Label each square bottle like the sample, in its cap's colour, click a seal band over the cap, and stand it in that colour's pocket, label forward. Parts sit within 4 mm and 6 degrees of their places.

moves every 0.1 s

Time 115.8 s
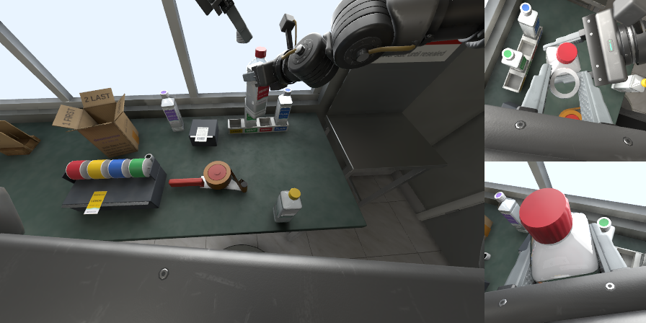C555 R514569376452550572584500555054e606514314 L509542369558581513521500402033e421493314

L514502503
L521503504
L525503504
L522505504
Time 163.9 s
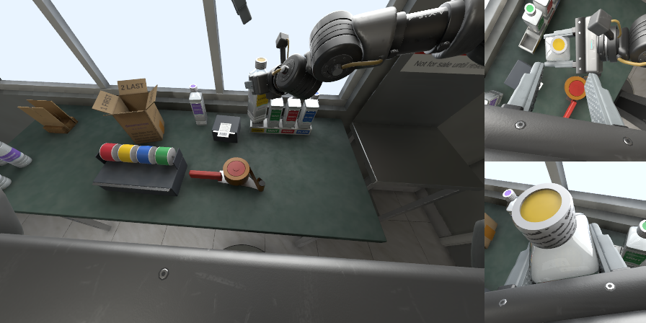C555 R517581383466551579592500540054e598519319 L506532370545589511521501402050e434483309

R515551531499525499500e456528520
R515551530500525499500e452533519 L499500500
R514545527501522500500e458535515
R511535520501517500500e467532511
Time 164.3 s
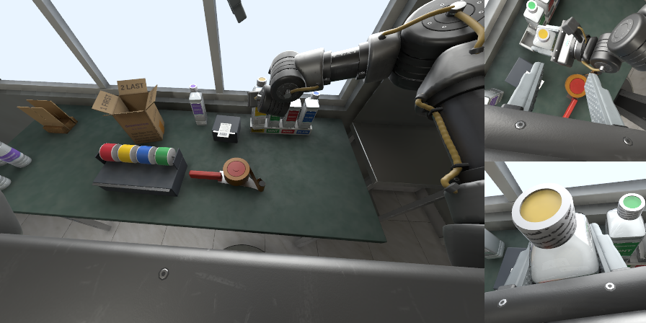C555 R522599394491551585599499511054e581532326 L504533370545589510521500402050e433483308

R508525514501513500500e476525506
R505514507501508500500e485515503
hold
hold
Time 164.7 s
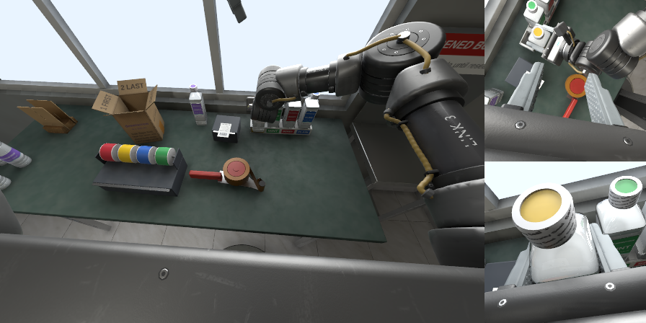C555 R525609399505550587600500495054e574540328 L504533370545589510521500402050e433483308

hold
hold
R501500511
R501501522
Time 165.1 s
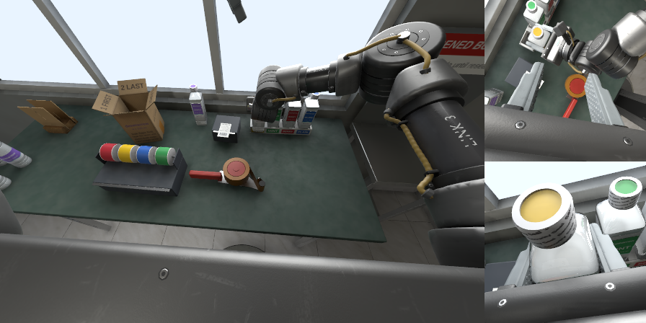C555 R525609400505550587600500495054e574540328 L504533370545589510521500402050e433483308

R502501530
R502501531
R501503525
R500506515
